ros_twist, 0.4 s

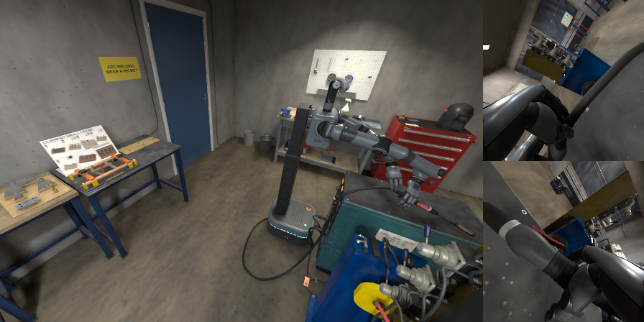R 619 -252 49, -32 2 -95, -5 -100 0, 88, tips 17 -5 124, 28 99 125, 6 99 124, -17 99 121. L 543 -241 119, 37 -22 -90, 3 97 -22, 13, tips 17 -29 125, 25 -59 126, 6 -58 128, -13 -48 118. Base. Camera 29 -1439 822, -35 78 -53, 90 43 3

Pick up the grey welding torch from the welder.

right_twist: {linear: {x: -0.005, y: 0.000, z: -0.017}, angular: {x: 0.00, y: 0.00, z: 0.00}}
right_gripper: {position: 0.088}
right_thumb: {thumb_x: 0.000, thumb_y: 0.000, thumb_z: 0.000}
right_index: {index_x: 0.000, index_y: 0.000, index_z: 0.000}
right_middle: {middle_x: 0.000, middle_y: 0.000, middle_z: 0.000}
right_ring: {ring_x: 0.000, ring_y: 0.000, ring_z: 0.000}
left_twist: {linear: {x: 0.000, y: 0.000, z: 0.000}, angular: {x: 0.00, y: 0.00, z: 0.00}}
left_gripper: {position: 0.000}
left_thumb: {thumb_x: 0.000, thumb_y: 0.000, thumb_z: 0.000}
left_index: {index_x: 0.000, index_y: 0.000, index_z: 0.000}
left_middle: {middle_x: 0.000, middle_y: 0.000, middle_z: 0.000}
left_ring: {ring_x: 0.000, ring_y: 0.000, ring_z: 0.000}
cmd_vel: {linear: {x: 0.000, y: 0.000}, angular: {z: 0.000}}
